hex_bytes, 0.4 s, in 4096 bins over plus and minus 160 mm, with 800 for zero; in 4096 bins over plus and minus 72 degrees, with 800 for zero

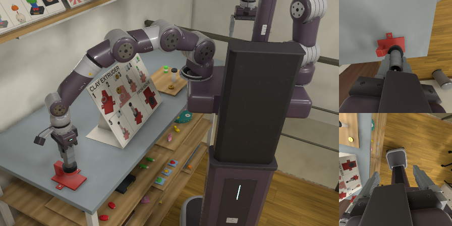R 347 518 1375, 0 100 0, 100 0 -5, 94. L -338 784 832, 0 100 0, 70 0 -71, 32. Base. Camera 909, 2 57 82, 100 -3 0

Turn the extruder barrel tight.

8008008008008008000008027FB8017FE7FF71C7F4800800800
